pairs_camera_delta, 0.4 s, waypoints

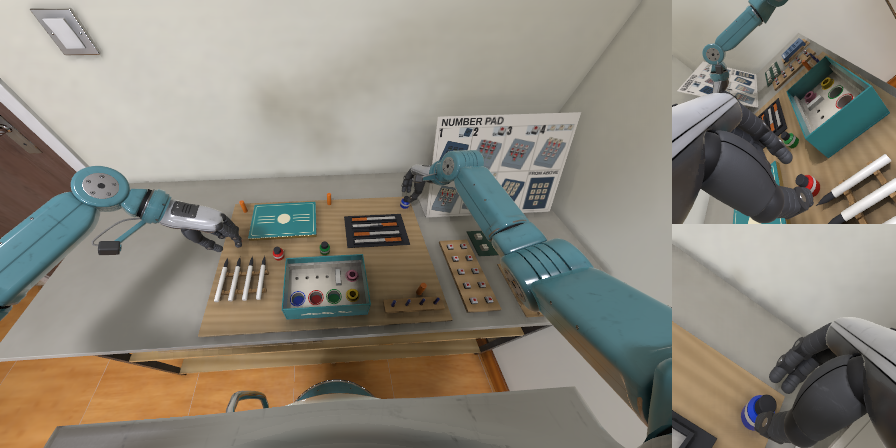R 234 -97 751, -18 62 76, -6 -78 62, 30, tips 15 24 125, 24 69 125, 7 69 125. L -243 47 523, 20 59 78, -97 22 8, 17, tips 15 -25 125, 15 -70 125, 6 -43 74. Base. Camera 1391, 0 -62 -78

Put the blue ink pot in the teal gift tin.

R: position x=+0 y=+10 z=+12 rotation rx=+0.1 ry=+0.0 rz=+0.0 grip=-1 thumb thumb_x=+0 thumb_y=+2 thumb_z=+0 index index_x=+0 index_y=-1 index_z=+0 middle middle_x=+0 middle_y=-1 middle_z=+0 | L: position x=+0 y=+0 z=+0 grip=+1 thumb thumb_x=+0 thumb_y=+0 thumb_z=-1 index index_x=+0 index_y=+0 index_z=+0 middle middle_x=+0 middle_y=+0 middle_z=+0
